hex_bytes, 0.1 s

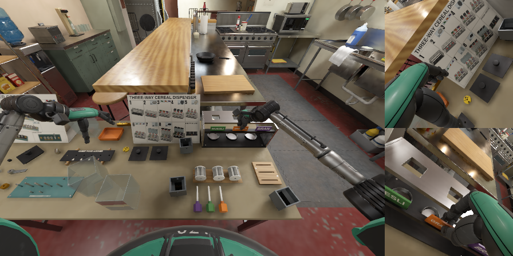R 258 482 481, -1 100 2, 1 -2 100, 0, tips 15 37 124, 24 52 126, 7 52 125, -10 42 56, -22 41 51. L -386 392 367, -1 100 1, -43 0 -90, 96, tips 15 12 123, 21 -106 124, 4 -106 125, -13 -107 122, -28 -104 102. Base. Head 0 45. Camera 1457, 0 71 70, 100 0 0

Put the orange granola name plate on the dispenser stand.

800800800800800800FFF7F37C080D80D81A80080D82680D800800800800800800800800800800800800000800800800800800800800800800800800800800800800800800800800800
